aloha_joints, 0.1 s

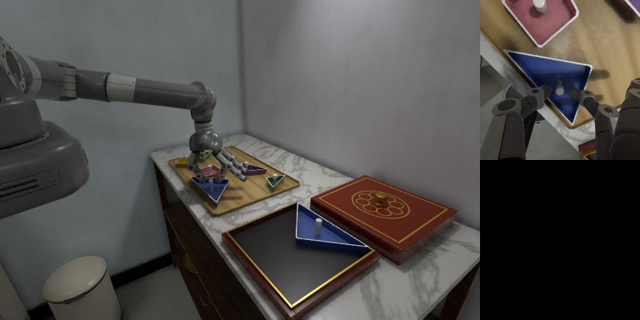R joints -71 94 -78 110 70 94 -18, 547 121 860, 1 -3 -100, 63 -77 3, 31, tips 0 -28 176, 30 122 159, 0 26 178, -30 122 159. Torso joints 862. Camera 86 -511 1241, 64 67 -38, 70 -71 -5
[-1.231, 1.643, -1.355, 1.921, 1.215, 1.635, -0.313, 0.20, 0.000, -0.028, 0.176, 0.030, 0.122, 0.159, 0.000, 0.026, 0.178, -0.030, 0.122, 0.159, 0.862]

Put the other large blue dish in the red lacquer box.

[-1.229, 1.646, -1.348, 1.922, 1.229, 1.629, -0.321, 0.13, 0.000, -0.024, 0.176, 0.030, 0.124, 0.157, 0.000, 0.020, 0.178, -0.030, 0.125, 0.157, 0.862]
